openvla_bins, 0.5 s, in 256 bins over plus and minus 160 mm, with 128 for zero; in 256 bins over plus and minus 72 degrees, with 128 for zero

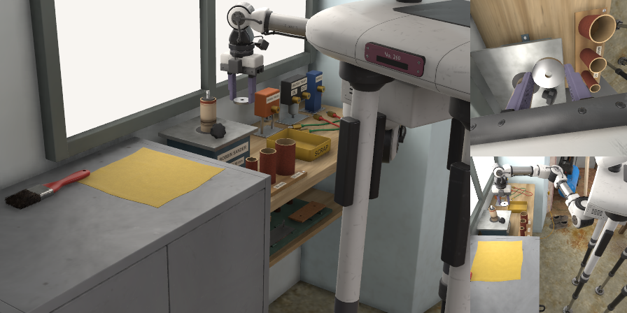R 19 -164 2020, 1 93 37, 85 18 -49, 48. Base. Camera 815, 0 -93 -37

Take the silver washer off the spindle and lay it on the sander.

128 177 147 128 133 130 89 128 128 128
